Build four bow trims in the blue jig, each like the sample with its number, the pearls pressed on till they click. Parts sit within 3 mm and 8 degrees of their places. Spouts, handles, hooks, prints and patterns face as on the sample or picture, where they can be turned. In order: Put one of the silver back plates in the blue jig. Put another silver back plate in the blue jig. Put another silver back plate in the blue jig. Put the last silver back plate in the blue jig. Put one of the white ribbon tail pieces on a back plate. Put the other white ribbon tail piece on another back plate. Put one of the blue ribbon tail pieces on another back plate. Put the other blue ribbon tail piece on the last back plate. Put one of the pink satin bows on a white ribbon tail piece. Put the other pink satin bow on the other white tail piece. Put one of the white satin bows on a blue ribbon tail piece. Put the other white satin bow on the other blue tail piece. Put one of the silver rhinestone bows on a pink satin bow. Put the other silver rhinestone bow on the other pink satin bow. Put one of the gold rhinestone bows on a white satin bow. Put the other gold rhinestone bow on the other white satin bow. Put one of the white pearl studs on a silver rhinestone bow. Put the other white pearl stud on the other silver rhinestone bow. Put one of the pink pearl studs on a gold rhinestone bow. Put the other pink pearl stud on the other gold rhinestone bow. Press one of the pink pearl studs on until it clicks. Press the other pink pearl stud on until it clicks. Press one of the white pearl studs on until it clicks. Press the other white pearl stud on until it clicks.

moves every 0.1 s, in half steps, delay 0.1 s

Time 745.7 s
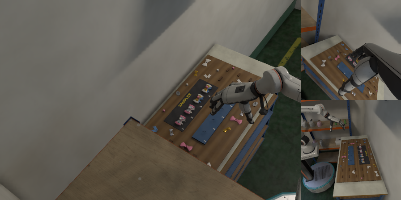C552 R554789445500600500408500539136t521485675i530648677m506649678r482650673l460647646e661731366

hold
Ri499500500m500498500
Ri497500500m500473498r500485502l500497502
Ri494500500m501437479r501441491l502469509
Ri493500499m502422446r502416458l509424494
Rm503444439r503428424l511413455
Rm502476456r501467433l506445432
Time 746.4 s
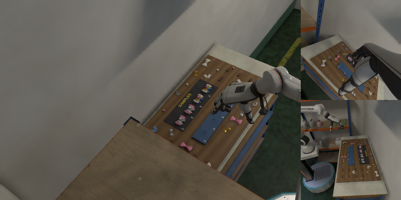C552 R555789445500600500408500539104t521484675i523646677m507573641r484574648l466590650e661731366

Rr501494464l502484451
R500500500m500498491l501501481
Rm500500493r501500497l501502495
Rl500501495 B502497498
Rl500501496 B506489493
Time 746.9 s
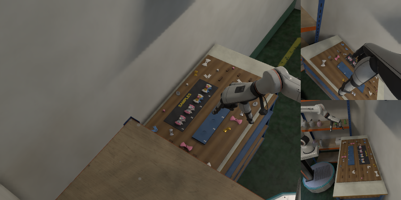C552 R554789445500600500408500539097t521484675i522643678m509562606r486557594l470555588e661731366

B512478486
R502500506l501500499 B518467479
B522457473
B525451469
B527446465
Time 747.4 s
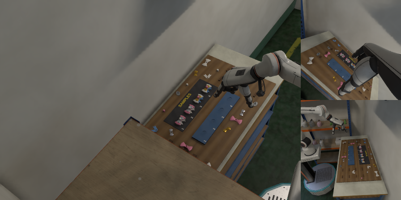C552 R559789472500600500411500545097t521484675i522643678m509562605r486557593l470556585e660731382

B529443463
B529444464
B528446465
B525451468
B522458472
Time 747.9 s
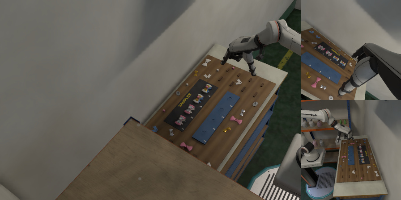C552 R573789520500600500418500557097t521484675i522643678m509562605r486557593l470556585e661731417

B518466478
B513476485
B507487492
hold
hold
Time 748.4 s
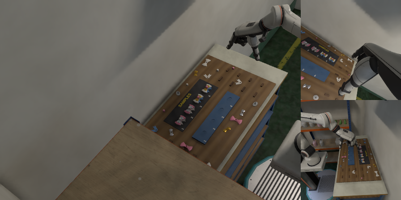C552 R582789541500600499421500562097t521484675i522643678m509562605r486557593l470556585e663731436

hold
hold
hold
R490502490t500505501i499496500
R478508479t500511501i499491500
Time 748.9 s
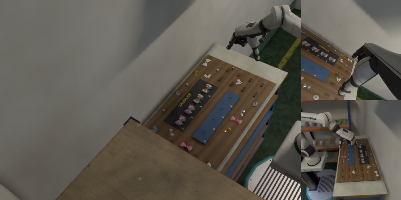C552 R581789540500600500421500562097t521484675i522643678m509562605r486557593l470556585e663731435

R465512467500502500500t500514501i500492500
R456514459501502502500t500513500i500494498
R444518448501504502500t500512500i500493499
R433522441501504502500t500513500i500490500
R427526436501504502500t500513500i500488500
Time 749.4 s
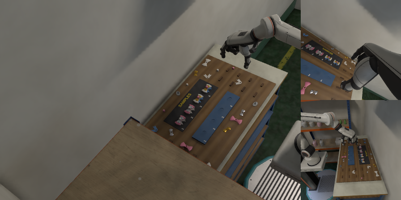C552 R569793529500600500423500564070t522504676i521629678m509562605r486557593l470556585e666731435

R425526434501504502500t500512500i500488500
R426526432501504502500t500510499i500489497
R424526430501506504500t500509494i500488488
R423526431t500510487i501488481
R426526432500504503500t500508485i502489482
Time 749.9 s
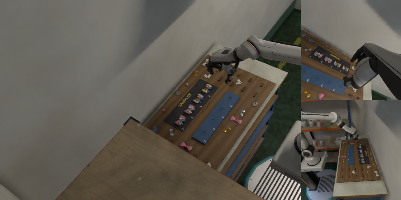C552 R548800511499600502427498568041t522522673i521607670m509562605r486557593l470556585e666731439

R427528433500506503500t500503491i502490490
R426526432500506503500t502505490i502490497
R424526433500504503500t502510493i501489500
R424528433500504503500t502512494i501494500
R427528433500504503500t501509498i501495500
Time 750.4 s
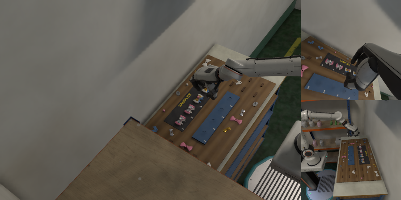C552 R527808492499600503430497571020t524535655i524591657m509562605r486557593l470556585e655730445

R426526432501504504500t501506500i501496500
R427526433501504504500t500506500
R427526433500506503500t500500499i500496498l500500499
R427526433500506503500t501511495i502486493m500500497r500501497l500500497
R427526433500504503500t500501500i500499500m500500501r500500501l500499500
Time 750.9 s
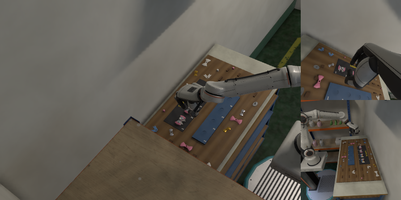C552 R506816474497600504434495575009t524544654i526586656m509562605r486557593l470556585e637733445

R428526435500504503500i499502501m500500501r500500501l500500501
R432524439500504503500t499498503i498507504
R441520447500504503500i499503501
R450516455l501500500
R466516468500500503500t500501500
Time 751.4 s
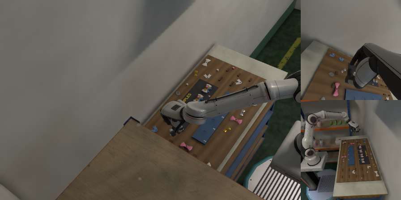C552 R487823457497600505438494578005t524547655i525586657m509562605r486557594l469556585e617740441

R481516480
R494510492500500503500
hold
hold
hold
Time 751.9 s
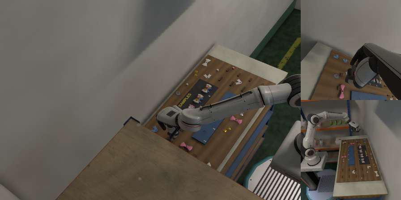C552 R483826453496600505438493578005t524547655i525586656m509562605r486557594l470555585e611744439

hold
Ri501500500
R504494499m499500500
hold
Ri499500500m500501500
R504498502m501500500
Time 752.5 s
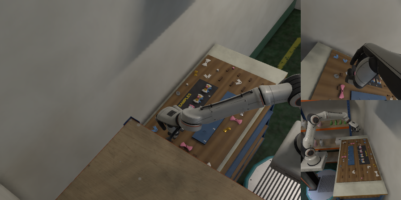C552 R483825453495600505438493578005t524547655i526586657m508562605r486557594l470555585e611743439

hold
R503498500
R503504500e497508500
R503516500e497520500
R503530500e499534498
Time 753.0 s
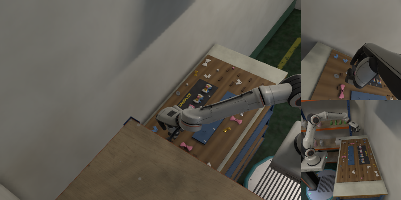C552 R483826453496600505438493578005t524547655i525586657m509562605r486557594l470555585e611744439

R503540500e497542500
R503550500e497546500
R503550500e497544500
R503546500e497544500
R503536500e499542498
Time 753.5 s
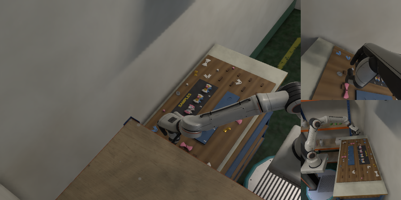C552 R483839453496600505438493578005t524547655i525586657m509562605r486557594l470555585e611755439

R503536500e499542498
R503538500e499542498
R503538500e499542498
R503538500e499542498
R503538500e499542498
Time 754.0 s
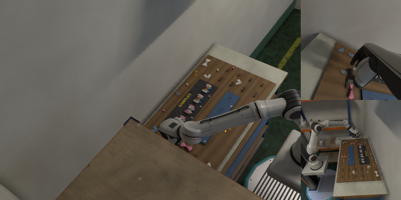C552 R483850453496600505438493578005t524547655i525586657m509562605r486557594l470555585e611766439

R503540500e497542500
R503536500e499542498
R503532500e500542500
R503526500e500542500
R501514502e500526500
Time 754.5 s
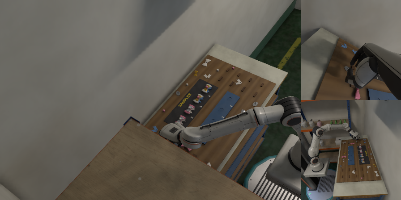C552 R483861453496600505438493578005t524547655i525586657m509562605r486557594l470555585e611778439

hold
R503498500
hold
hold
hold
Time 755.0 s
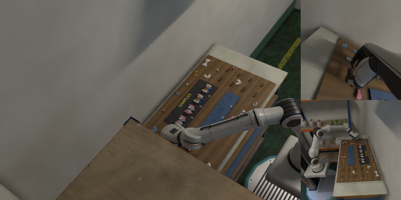C552 R483862453495600505438493578005t524547655i525586657m509562605r486557594l470555585e611781439

R503490500
R503482500
R500472503500498500500
R494468508500496500500
R479470522500488500500
R467482535500482500500
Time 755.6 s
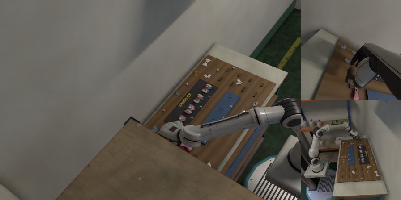C552 R482857454495600505436493577005t524547655i525586657m509562605r486557594l470555585e612780439

R462502542500478500500
R466522538500478500500
R481534524500486503500
R493534511500492503500
R501520502
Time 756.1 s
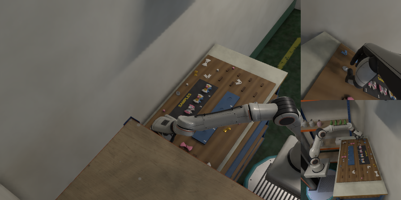C552 R473860463496600505424494565005t524547655i525586657m509562605r486557594l470555585e607783443

hold
hold
hold
R500498500t500503500i500497500
R498500501t501504498i501496498m500500499r500500499l500500499
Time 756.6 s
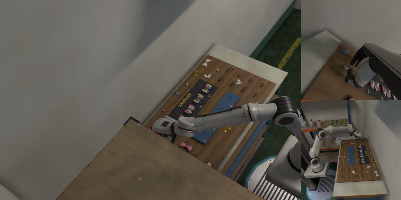C552 R473862463495600505423493564005t524547655i525586657m509562605r486557594l470555585e607783444

R497504503500500503500t502514494i503487494m500500497r500501497l500500497
R498506504t500502499i500497499m499500500r500501500l500500499
R501506502t501510496i501490496m500500498r500500498l501500498
R503506500t499494504i498506504m500500502r500499502l501500502
R503508500t499495503i499505503
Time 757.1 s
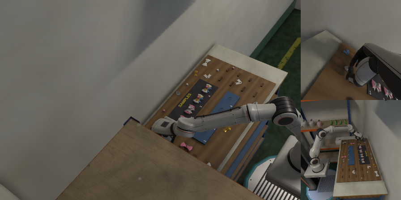C552 R472864463494600505423493564000t525557651i527576653m509561603r486557592l470556583e606784444

R503508500r500500502l500500502
R503508500
R503506500
R503506500
R503504500
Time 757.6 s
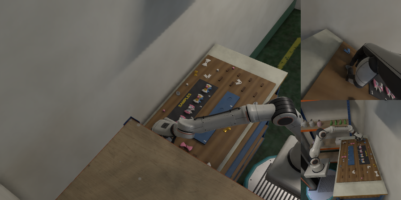C552 R472867463494600505423492564000t524551655i526582657m509562605r486557594l470555585e606784444

R503504500
R503502500
R503502500
R503502500
R501504502
R503498500
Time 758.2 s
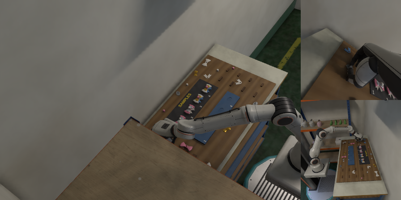C552 R472868463494600505423492564000t524551654i526582656m509562605r486557594l470555585e606784444

hold
hold
Rt501499500
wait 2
Rt500501500i500499500
R502498499t499505500i500495500
hold
Rt500504500i501495500
Rt500499500i500499500
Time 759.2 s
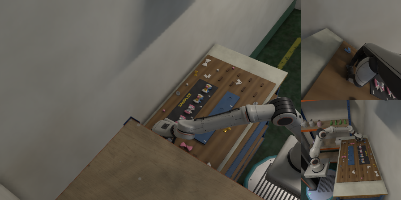C552 R472868463494600505423492564000t524554654i526579657m509561605r486557594l470555585e606784444

Rt501503498i501496498m500500498r500500498l500500498
Rt501508496i501492495m500500495r500500496l501500496
Rt502511495i502489494r500500496l501501496
Rm500500495r500500496l501501496
Rt502510495m500500495r500500496l501501496
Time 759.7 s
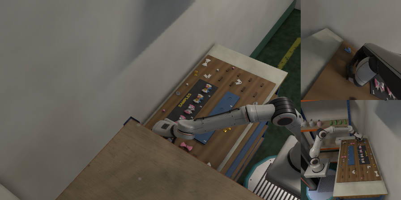C552 R472868463494600505423493564000t524555654i526577656m509562601r486557590l470556581e606784444

Rr500500496
Rm500500496r500501496l500501497
Rm500500496r500501496l500501497
R501496502
R501492502m500501496r499501496l500501497
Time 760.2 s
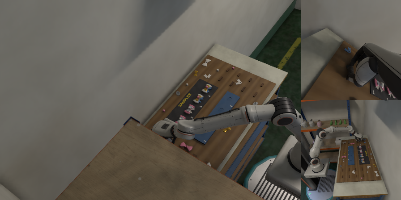C552 R472868463494600505423492564000t524555654i526577656m509562594r486558584l470558576e606784444

R503484500
R503476500
R503470500m500502498r500502498l500501499
R511464501
R524454504500502500500
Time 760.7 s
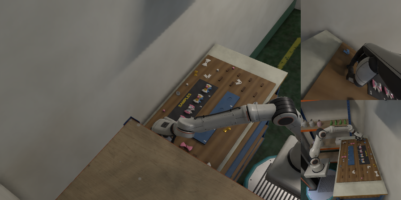C552 R472864463494600505423492564000t524555654i526577656m509563590r486559581l469559573e607784444

R548454507r499502499
R573466510499502498500
R594480513499504498500
R605490515500504500500
R610496514500504500500
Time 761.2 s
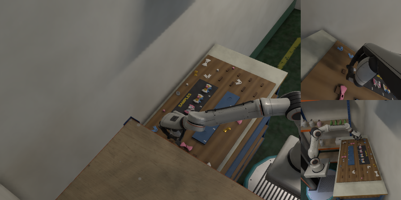C552 R487855465494600504425492565000t524555654i526577656m509564589r485561579l469560573e621775444

R612498514500504497500
R611500515499504496500
R605502515499504496500
R594508513500504497500
R579518511
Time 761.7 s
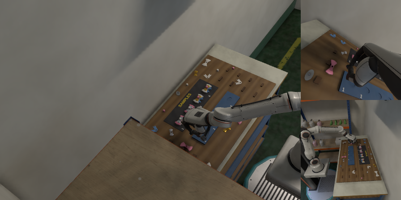C552 R516855469493600504427492568000t524555654i526577656m509564589r485561579l469560573e648768444

R555528507
R529536504
R510526502500502497500
R503512500
hold
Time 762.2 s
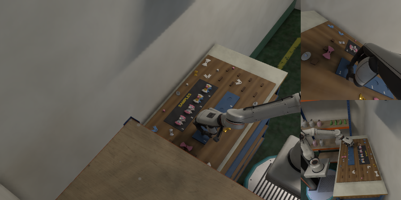C552 R528862471494600505428492569000t524555654i526577656m509564589r485561579l469560573e657767444

hold
hold
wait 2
R500500503
hold
hold
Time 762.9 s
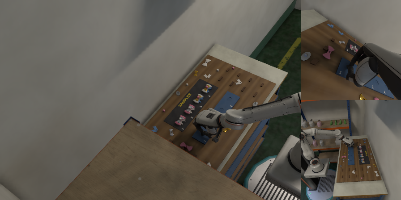C552 R528862471495600505428493569000t524555654i526577656m509564589r485561579l469560573e656767444

hold
R503502503501500494500
R504506507501500489500
R504508507501500486500
R504508507503500487500
